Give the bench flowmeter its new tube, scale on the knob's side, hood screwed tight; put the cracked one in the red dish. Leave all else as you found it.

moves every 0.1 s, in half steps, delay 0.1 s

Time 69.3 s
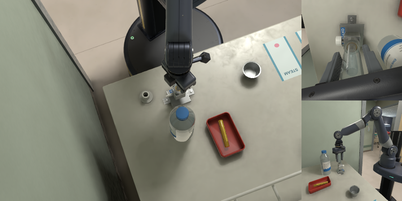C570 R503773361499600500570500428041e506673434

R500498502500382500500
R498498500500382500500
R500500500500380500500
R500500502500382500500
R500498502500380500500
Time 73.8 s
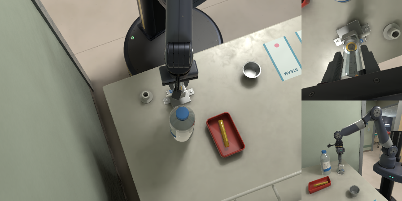C570 R503774361500600501402500480041e505674434

R500498500500476500500
R500498500498428500500
R500500502500396500500
R500500502500386500500
R500500500500386500500
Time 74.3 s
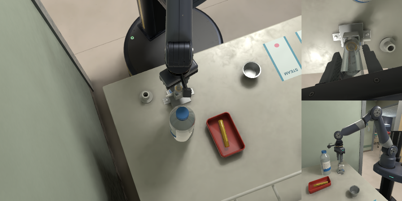C570 R503774361499600500421500438041e506673435

R500498502500384500500
R500498502500384500500
R500498502500384500500
R498500500500384500500
R498500500500386500500
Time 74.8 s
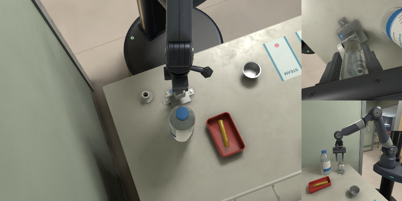C570 R503773361499600500518500402041e506673435

R500500502500386500500
R500498502500386500500
R500498502500384500500
R498498500500384500500
R500500502500384500500
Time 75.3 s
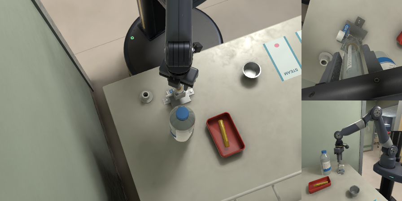C570 R503774361500600500595500469041e505673435

R500500502500384500500
R500500502500386502500
R498498500500386502500
R500498500500386500500
R500498502500384500500
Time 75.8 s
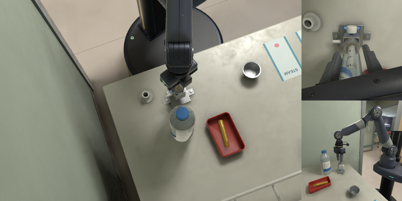C570 R503774361500600500572500570041e506673435

R500500502500382500500
R500500502500386500500
R498500500500412500460
R498498500500458500460
R500498502500488500462
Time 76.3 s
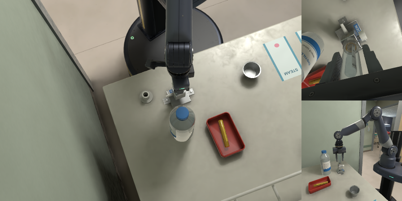C570 R503774361500600500479500598038e506673434

hold
hold
hold
R501498504500526500500
R501498504500568500500
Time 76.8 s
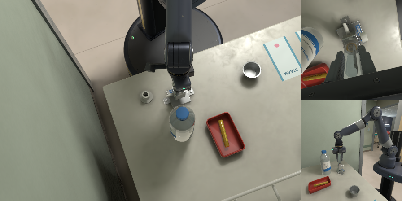C570 R503774361500600500476500597029e505674434

R501498504500598500500
R501498504500608500500
R501498504500610500500
R501498504500610500500
R501498504500610500500
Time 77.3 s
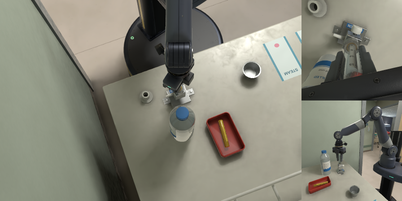C570 R503774361500600500561500579029e505673434

R501498504500610500500
R499498504500610500500
R499498504500610500500
R499498504500612500500
R499498504500612500500
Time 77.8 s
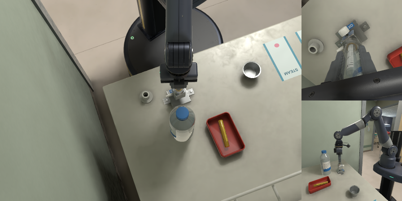C570 R503774361500600500600500492029e505673434

R499498504500612500500
R499498504500610500500
R499498504500610500500
R499498504500610500500
R499498504500610500500
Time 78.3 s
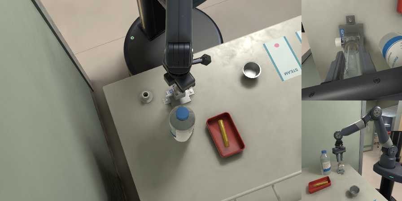C570 R503774361500600500545500411029e505673434

R499498504500608500500
R499498504500610500500
R499498504500610500500
R499498504500594500500
R499498504500568500500
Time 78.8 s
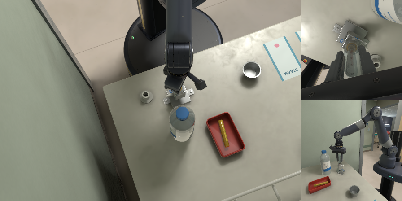C570 R503774361500600500450500413029e506674434

R499498504500552500500
R501498504500546500500
R501498504500536500500
hold
hold
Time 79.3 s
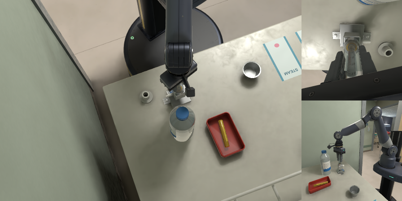C570 R503774361500600500421500438029e505674434

hold
R500498502500506500526
hold
hold
hold
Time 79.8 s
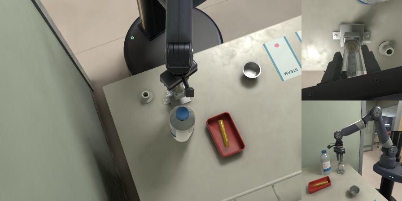C570 R503774361500600500420500440042e506674434

R498500502
hold
R500490502500500500525
R500472500
R500444500
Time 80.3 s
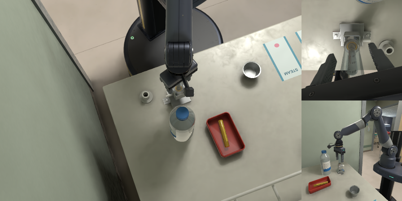C570 R503773361500600500420500440068e506673435

R500416500
R499400508494500499500
R500398520486500501500
R501410540476502500500
R503430560464500501500
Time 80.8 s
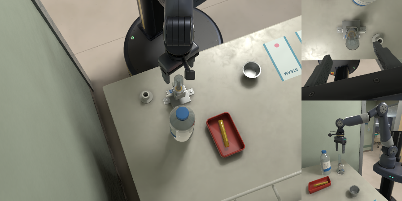C570 R503749364499600493420495441080e506667446

R502450565460500501500
R502468553468500502500
R500486531480500500500
R500496510
hold
